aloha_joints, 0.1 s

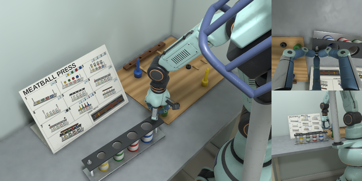R joints -11 5 129 -3 37 -36, 326 66 130, 0 0 -100, 66 75 0, 10, tips 0 -13 132, 11 6 132, -11 6 132. Torso joints 239. Base. Camera -61 787 1128, 39 -57 -73, -83 -56 0
[-0.190, 0.084, 2.252, -0.045, 0.646, -0.630, 0.07, 0.000, -0.013, 0.132, 0.011, 0.006, 0.132, -0.011, 0.006, 0.132, 0.239, 0.000, 0.000, 0.000]

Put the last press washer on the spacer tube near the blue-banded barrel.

[-0.192, 0.092, 2.256, -0.046, 0.633, -0.627, 0.00, 0.000, -0.008, 0.128, 0.003, 0.002, 0.126, -0.003, 0.001, 0.126, 0.239, 0.000, 0.000, 0.000]
